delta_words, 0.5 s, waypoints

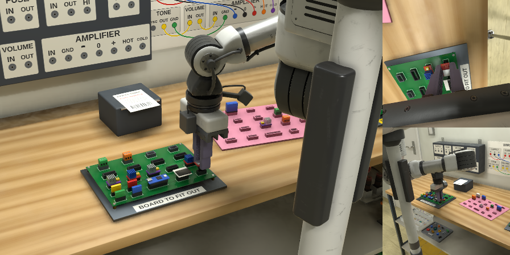R 31 579 951, 0 100 0, 48 0 -88, 15. Base. Camera 628, 1 47 88, 100 -2 0

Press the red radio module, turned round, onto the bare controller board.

R right 1 down 24 close 15 B500500500
